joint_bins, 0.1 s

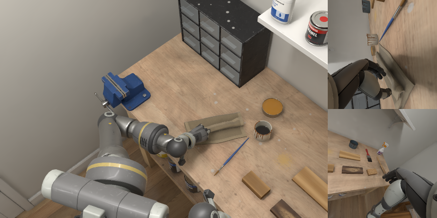R joints 132 22 -75 109 -99 103 -95, 535 19 338, 0 0 -100, 100 0 0, 81, tips 13 -10 103, 18 89 104, 3 90 105, -11 90 102, -24 88 86. L joints -26 52 32 143 4 -91 19, 376 496 46, -19 69 -70, -96 -26 0, 31, tips 12 -17 104, 20 -61 105, 6 -61 105, -9 -34 55, -18 -33 50. Torso joints 200. Camera 475 -273 1444, -15 53 -84, 99 11 -11

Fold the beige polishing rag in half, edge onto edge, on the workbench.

128 128 128 128 128 128 128 255 128 128 128 128 128 128 128 128 128 128 128 128 128 128 128 133 127 142 125 150 129 122 100 128 128 128 128 128 128 128 128 128 128 128 128 128 128 128 128
